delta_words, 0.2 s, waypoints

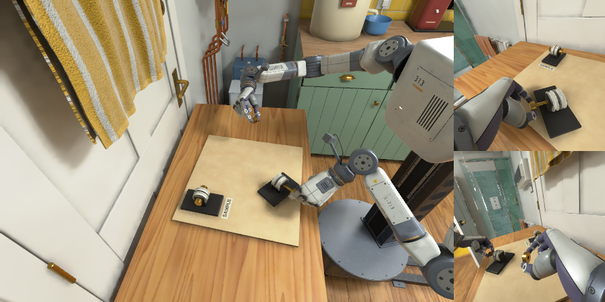R 80 579 736, 37 53 -76, -73 -34 -59, 11, tips 15 29 124, 16 65 125, 7 45 62, -10 43 56, -22 42 51. L 194 666 460, -34 86 38, 75 0 67, 9, tips 15 -30 124, 15 -63 125, 6 -45 63, -10 -43 56, -22 -42 51. Camera 730, -3 71 70, 100 4 0

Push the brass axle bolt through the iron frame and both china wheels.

R right 0 close 11t501508498i501493498m500500500r500500500l500500500 L left 2 away 3 tipnear 1 tipright 1 close 9t505475491i504522492m500500500r500500500l500500500
